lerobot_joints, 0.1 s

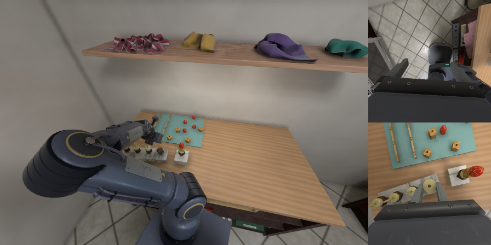R joints -47 52 -94 122 36 31 22, 353 -419 991, 6 -42 -90, -99 -14 0, 31. L joints -12 3 6 78 -20 105 13, 370 247 1285, 0 0 -100, 0 -100 0, 110. Torso joints 558. Base. Head -64 43. Camera 8 -74 1576, 32 -65 -69, -90 -44 0
{"right_j1.pos": -47.2, "right_j2.pos": 52.2, "right_j3.pos": -94.4, "right_j4.pos": 122.0, "right_j5.pos": 36.2, "right_j6.pos": 31.2, "right_j7.pos": 22.3, "right_grip.pos": 29, "left_j1.pos": -11.8, "left_j2.pos": 2.6, "left_j3.pos": 5.5, "left_j4.pos": 77.5, "left_j5.pos": -20.0, "left_j6.pos": 105.2, "left_j7.pos": 13.0, "left_grip.pos": 100, "t1.pos": 557.6, "forward.pos": 0.0, "left.pos": 0.0, "turn_left.pos": 0.0, "pan.pos": -64.1, "tilt.pos": 43.3}

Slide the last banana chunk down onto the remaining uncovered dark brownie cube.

{"right_j1.pos": -45.4, "right_j2.pos": 51.9, "right_j3.pos": -91.6, "right_j4.pos": 123.1, "right_j5.pos": 37.4, "right_j6.pos": 28.2, "right_j7.pos": 21.8, "right_grip.pos": 28, "left_j1.pos": -11.8, "left_j2.pos": 2.6, "left_j3.pos": 5.5, "left_j4.pos": 77.6, "left_j5.pos": -20.0, "left_j6.pos": 105.1, "left_j7.pos": 13.0, "left_grip.pos": 100, "t1.pos": 557.6, "forward.pos": 0.2, "left.pos": 0.1, "turn_left.pos": 0.0, "pan.pos": -64.1, "tilt.pos": 43.3}
